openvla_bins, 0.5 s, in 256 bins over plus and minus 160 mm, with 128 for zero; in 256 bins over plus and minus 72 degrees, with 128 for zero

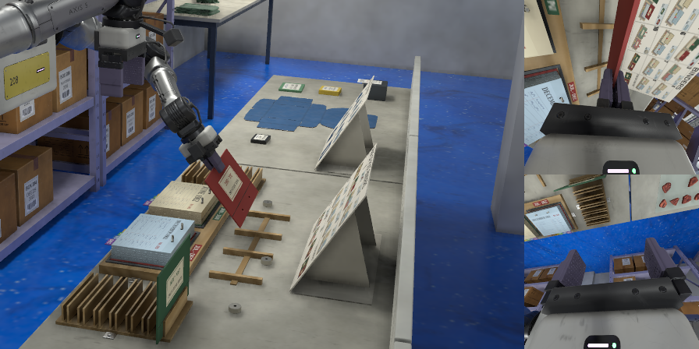R -248 -163 1393, -6 94 33, -20 31 -93, 94. L -116 -17 2044, 58 79 21, 79 -48 -38, 4. Base. Camera 862, 6 -94 -33

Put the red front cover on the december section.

128 128 128 128 128 128 255 69 159 93 119 137 101 0 128 128 128
